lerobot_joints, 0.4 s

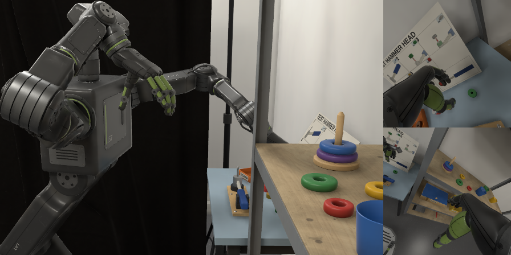R joints 133 63 -66 133 -67 109 -105, 270 -221 423, 0 0 -100, 100 -1 0, 96, tips 15 -12 123, 21 106 124, 4 106 125, -13 107 122, -28 104 102. L joints 101 44 -113 98 -123 66 -96, 576 239 131, 1 0 -100, -94 -33 -1, 40, tips 15 -19 124, 24 -74 125, 7 -75 125, -10 -40 66, -21 -39 59. Torso joints 408. Base. Camera 591 -1173 636, -21 94 -25, 98 22 1
{"right_j1.pos": 133.0, "right_j2.pos": 63.1, "right_j3.pos": -66.1, "right_j4.pos": 132.8, "right_j5.pos": -67.3, "right_j6.pos": 109.4, "right_j7.pos": -105.3, "right_grip.pos": 100, "right_thumb_x.pos": 15.0, "right_thumb_y.pos": -12.1, "right_thumb_z.pos": 123.1, "right_index_x.pos": 21.1, "right_index_y.pos": 105.7, "right_index_z.pos": 124.2, "right_middle_x.pos": 4.0, "right_middle_y.pos": 106.3, "right_middle_z.pos": 125.3, "right_ring_x.pos": -12.5, "right_ring_y.pos": 106.7, "right_ring_z.pos": 121.6, "right_little_x.pos": -28.1, "right_little_y.pos": 104.4, "right_little_z.pos": 102.2, "left_j1.pos": 101.1, "left_j2.pos": 43.9, "left_j3.pos": -113.0, "left_j4.pos": 97.7, "left_j5.pos": -123.0, "left_j6.pos": 65.6, "left_j7.pos": -95.5, "left_grip.pos": 42, "left_thumb_x.pos": 14.7, "left_thumb_y.pos": -19.1, "left_thumb_z.pos": 124.0, "left_index_x.pos": 24.1, "left_index_y.pos": -73.9, "left_index_z.pos": 125.2, "left_middle_x.pos": 6.8, "left_middle_y.pos": -74.7, "left_middle_z.pos": 125.1, "left_ring_x.pos": -10.3, "left_ring_y.pos": -40.4, "left_ring_z.pos": 66.3, "left_little_x.pos": -21.2, "left_little_y.pos": -39.1, "left_little_z.pos": 59.4, "t1.pos": 407.8, "forward.pos": 0.0, "left.pos": 0.0, "turn_left.pos": 0.0}

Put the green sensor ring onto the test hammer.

{"right_j1.pos": 133.1, "right_j2.pos": 63.0, "right_j3.pos": -66.0, "right_j4.pos": 132.7, "right_j5.pos": -67.1, "right_j6.pos": 109.4, "right_j7.pos": -105.2, "right_grip.pos": 100, "right_thumb_x.pos": 14.9, "right_thumb_y.pos": -12.0, "right_thumb_z.pos": 123.1, "right_index_x.pos": 21.1, "right_index_y.pos": 105.6, "right_index_z.pos": 124.3, "right_middle_x.pos": 3.9, "right_middle_y.pos": 106.3, "right_middle_z.pos": 125.3, "right_ring_x.pos": -12.6, "right_ring_y.pos": 106.7, "right_ring_z.pos": 121.6, "right_little_x.pos": -28.2, "right_little_y.pos": 104.3, "right_little_z.pos": 102.2, "left_j1.pos": 92.5, "left_j2.pos": 38.6, "left_j3.pos": -113.9, "left_j4.pos": 91.4, "left_j5.pos": -129.1, "left_j6.pos": 55.9, "left_j7.pos": -97.2, "left_grip.pos": 42, "left_thumb_x.pos": 14.7, "left_thumb_y.pos": -19.2, "left_thumb_z.pos": 124.0, "left_index_x.pos": 24.0, "left_index_y.pos": -74.0, "left_index_z.pos": 125.1, "left_middle_x.pos": 6.7, "left_middle_y.pos": -74.7, "left_middle_z.pos": 125.1, "left_ring_x.pos": -10.3, "left_ring_y.pos": -40.4, "left_ring_z.pos": 66.2, "left_little_x.pos": -21.2, "left_little_y.pos": -39.3, "left_little_z.pos": 59.2, "t1.pos": 407.7, "forward.pos": -0.1, "left.pos": 0.1, "turn_left.pos": 0.0}
